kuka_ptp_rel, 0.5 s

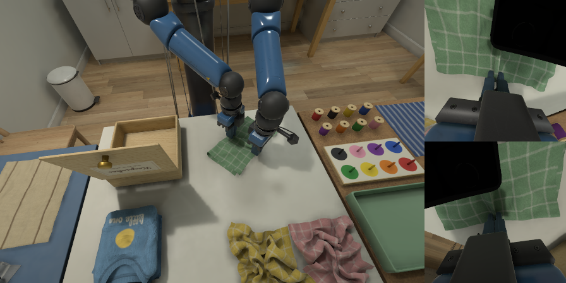R joints -45 14 55 0 -66 4, 373 81 14, 4 3 -100, 66 -75 0, 6. L joints -7 11 60 3 -72 -132, 460 159 14, -4 -4 -100, -67 74 0, 10. Torso joints 843. Base. Camera 826 -25 609, -58 4 -81, 12 99 -4

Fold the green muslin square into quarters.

R: PTP_REL {A1 -0.01, A2 0.09, A3 -0.30, A4 -0.01, A5 0.21, A6 0.02}
R: GRIP(0.6)
L: PTP_REL {A1 -0.01, A2 0.05, A3 -0.22, A4 0.01, A5 0.18, A6 0.00}
L: GRIP(4.8)
